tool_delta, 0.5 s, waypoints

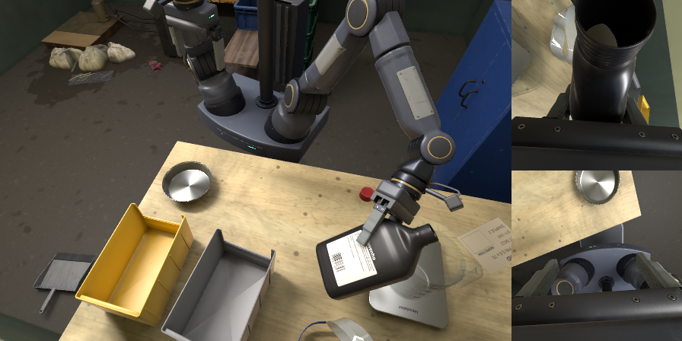R -147 385 639, 0 100 0, -84 0 54, 110. L 211 575 249, -55 52 -66, -63 -77 -8, 56. Camera 770, -3 79 61, 100 4 0

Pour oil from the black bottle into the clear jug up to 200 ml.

R500500500500500500500 L500497501481501487494
